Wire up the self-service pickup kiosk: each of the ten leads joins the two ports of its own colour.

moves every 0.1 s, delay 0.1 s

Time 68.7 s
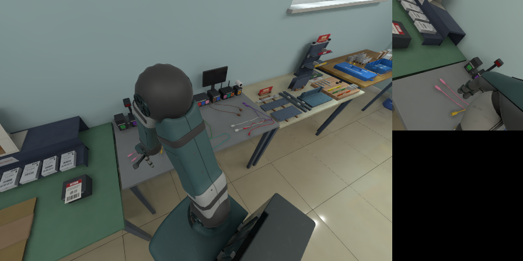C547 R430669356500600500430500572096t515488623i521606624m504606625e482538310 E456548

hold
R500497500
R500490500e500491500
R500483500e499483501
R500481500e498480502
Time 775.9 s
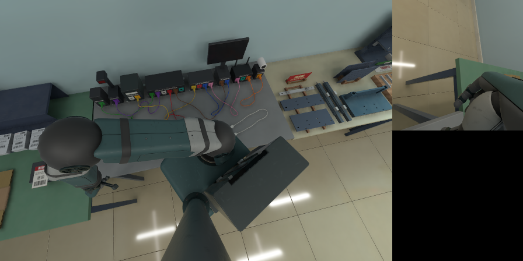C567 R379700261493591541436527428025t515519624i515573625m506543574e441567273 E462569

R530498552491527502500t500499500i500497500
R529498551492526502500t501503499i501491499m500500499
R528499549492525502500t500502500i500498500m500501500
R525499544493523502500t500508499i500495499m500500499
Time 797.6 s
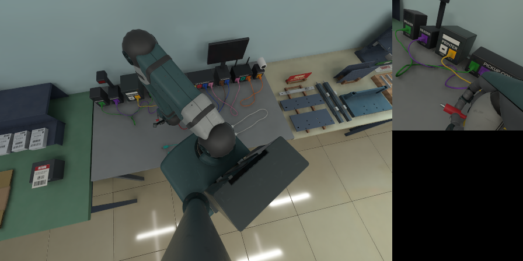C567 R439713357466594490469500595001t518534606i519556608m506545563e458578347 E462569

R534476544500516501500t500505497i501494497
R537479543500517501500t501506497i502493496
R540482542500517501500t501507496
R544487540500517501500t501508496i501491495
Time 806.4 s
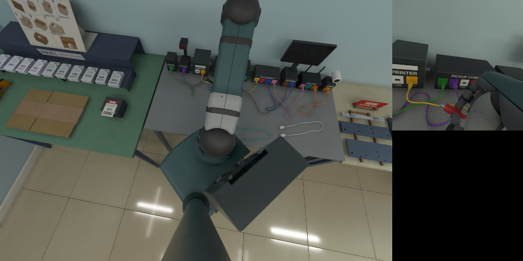C567 R525699409467590530565499576002t518534606i519556608m506545563e525566361 E462569

B542496412
B542496413
B541496415
B541496417
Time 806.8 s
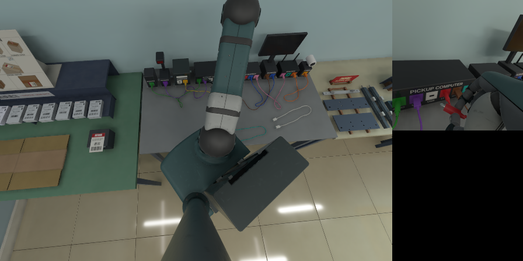C567 R525699409467590530565499576002t518534606i519556608m506545563e525566360 E462569

B540496420
B538497424
B535497429
B533497432
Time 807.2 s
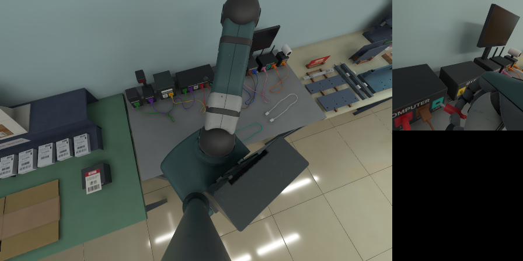C567 R525699409467590530565499576002t518534606i519556608m506545563e525566360 E462569

B531497435
B528497442
R500500500 B525498449
B522498456
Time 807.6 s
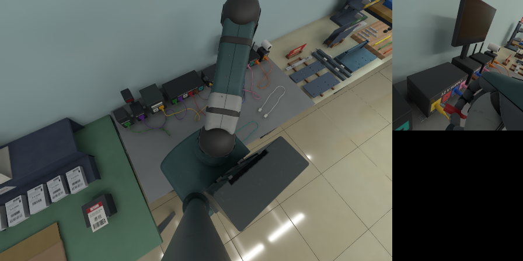C567 R525699409467590530565499576002t518534606i519556608m506545563e525566360 E462569

B519498463
R500500500 B516498468
B512499476
B508499483
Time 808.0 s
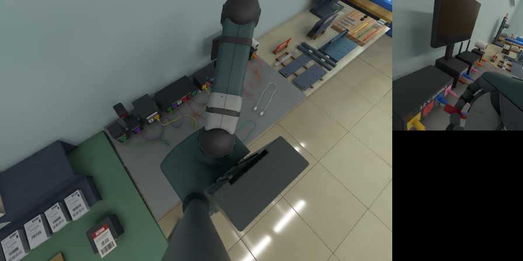C567 R525699409467590530565499576002t518534606i519556608m506545563e525566360 E462569

R499499499 B504499490
hold
hold
R500500500
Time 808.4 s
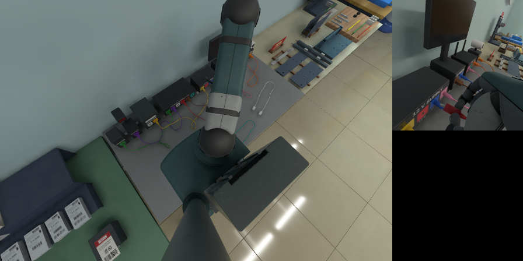C567 R525699409467590530565499576002t518534606i519556608m506545563e524566360 E462569

hold
hold
hold
hold
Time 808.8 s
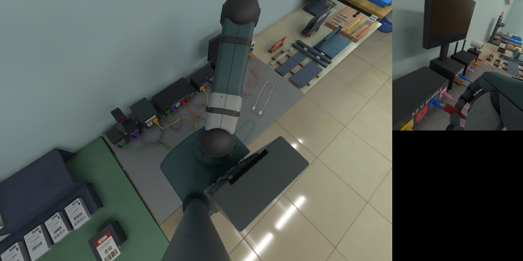C567 R525699409467589530565499576002t518534606i519556608m506545563e524566360 E462569

R506509492503505503500 B500500500
R513518484506511506500
R517524478508514508500t501505497
R517525478509514508500t501504497
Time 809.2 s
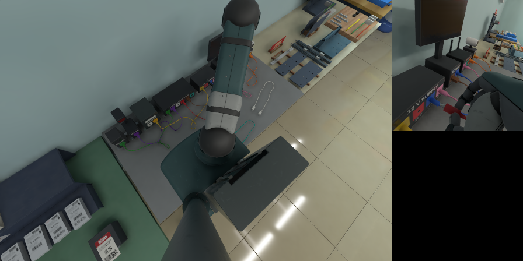C567 R527702406466587536570499571002t518534606i519556608m506545563e527570363 E462569

R517528477510515508500t500504498
R518531478511515508500
R513529484509511507500
R508523492506507505500
